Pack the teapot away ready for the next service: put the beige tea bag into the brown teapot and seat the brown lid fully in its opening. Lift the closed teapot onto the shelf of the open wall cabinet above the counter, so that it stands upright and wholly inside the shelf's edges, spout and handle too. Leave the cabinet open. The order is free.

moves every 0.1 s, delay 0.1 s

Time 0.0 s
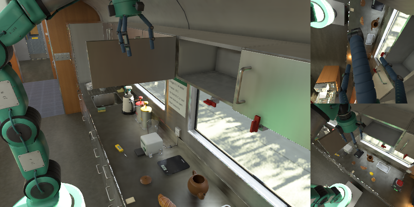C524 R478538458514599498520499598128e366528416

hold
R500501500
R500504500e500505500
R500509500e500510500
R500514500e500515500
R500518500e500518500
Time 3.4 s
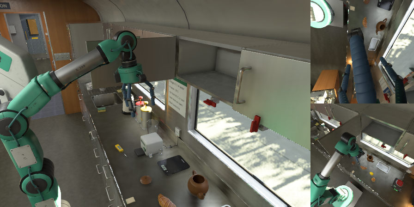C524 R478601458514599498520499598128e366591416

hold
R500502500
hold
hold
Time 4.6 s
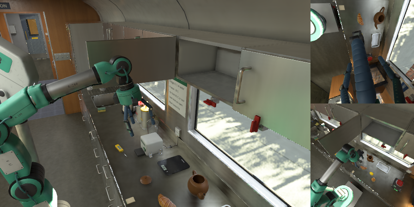C524 R479627457524597500547489588116e350594409

R498552502508517496500
R499553504509517496496
R497553505509517497500
R496552506509517498496
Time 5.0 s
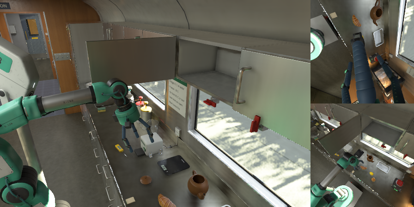C524 R479646458530595503564478574109e341597404

R496553507510517499500
R494553508510517499496
R494553509510516500500
R493553510510516501496
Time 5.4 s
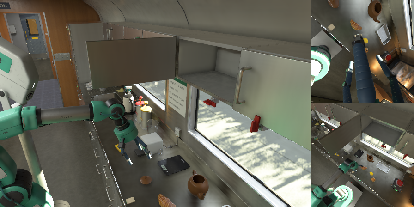C524 R477672461534594508581466548099e336599401

R493553511510517503500
R491553512509517503496
R491553513509516504500
R489552514509516505496
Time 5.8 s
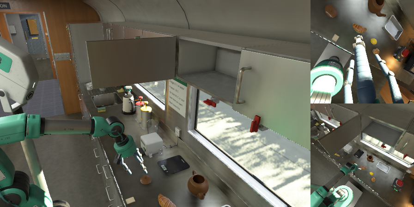C524 R474695466534593512591464522091e337599400

R489553516508516506500
R488553517508516506495
R488551517507516506500
R487551518507516507496
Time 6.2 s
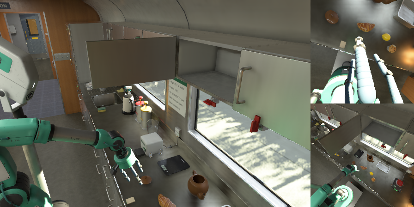C524 R470714472531594515595469498084e345598402

R486551519506516507500
R485551520505516508495
R485550521504516508500
R485549522503515508496
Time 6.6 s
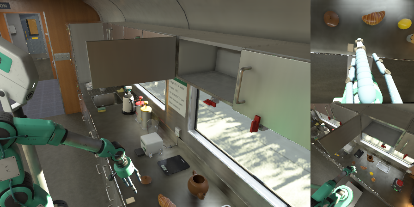C524 R464739480525596516593481469073e359596408

R484547521502515508500
R486544521502514508500
R489536517501511506500
R491525512501508504500
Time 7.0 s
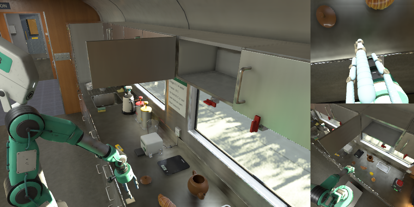C524 R457759489517598513585492448068e377596421

R495513507501505503500
hold
hold
hold
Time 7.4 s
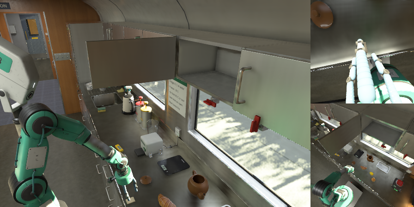C524 R455767493514598512581496441068e383597427

R500500500
R500502500500499500497
R501510501497499503500
R501520501493500507496
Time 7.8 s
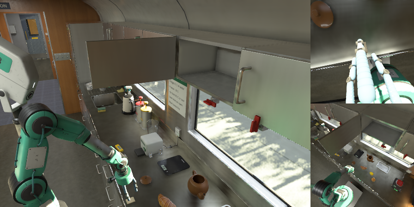C524 R455767492514598513581496442068e383597427

R502527502491500509500
R501527501492499508500
R501524501496499505500
R500519500498500502500
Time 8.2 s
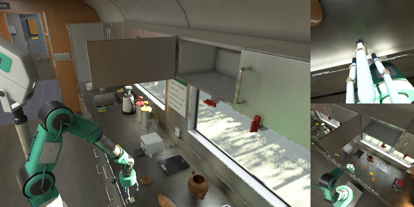C524 R456777493503600502582499443065e397600440

R500510500
hold
R500500500501500500500
R500500500501500500466
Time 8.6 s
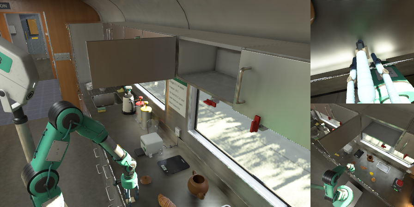C524 R456782493500600500582500443065e402603444

hold
hold
hold
R500500500500500500500
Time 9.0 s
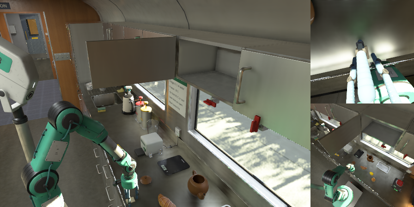C524 R456782493500600500582500443060e402602444

hold
R500500500500500500497
hold
R500498500
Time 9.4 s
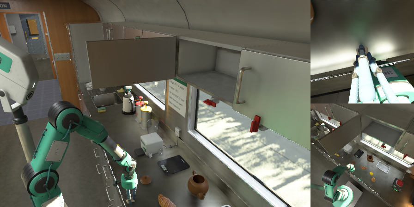C524 R456782493500600500582500443028e402602444

R502490501502500498500
R505478501504501496500
R510465502505501495500
R516458503505501494500
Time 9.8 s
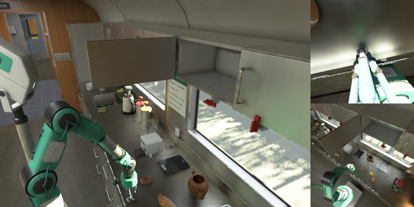C524 R457777493503600503582499442028e398601440

R525458504506500492500
R533462506506500491500
R542470507505500492500
R548478508504500493500
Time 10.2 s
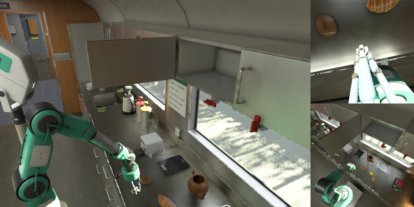C524 R467760495514598512581495442028e387597429

R552483508504500493500
R552486508504500492500
R552487508503500492500
R552487509503500492500
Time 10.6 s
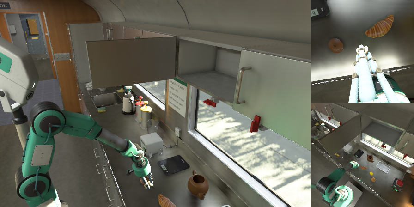C524 R488752498523596518581491441028e391597431

R552487509503500492500
R552487508503500492500
R553488508502500492500
R553489508502500492500
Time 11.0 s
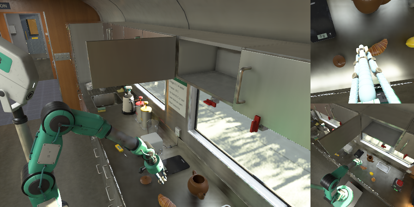C524 R507747501532592521580486441028e400599434

R553491509501500493500
R553493508501501494500
R553496508500501494500
R553499508500500495500
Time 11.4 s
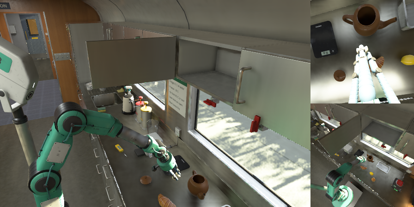C524 R530743505540589523578480441028e411602439

R553502509
R553505508499500498500
R548508508499501498500
R542511507
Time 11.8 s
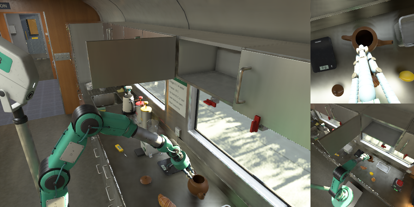C524 R555743508544587523577476441028e426608445

R530516504
R516517503
R505512502
hold
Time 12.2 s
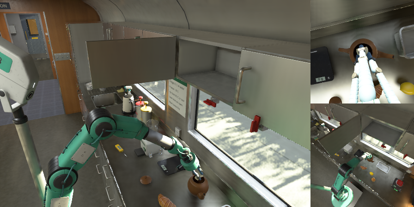C524 R568748510545587522576476440028e438614449

hold
hold
R500501500499500500523
R500500500
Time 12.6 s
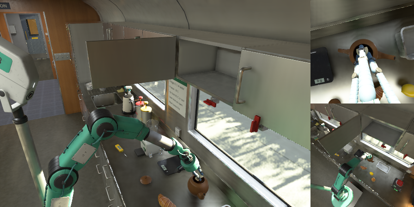C524 R568750511545586522576475440028e438615449

hold
hold
hold
hold
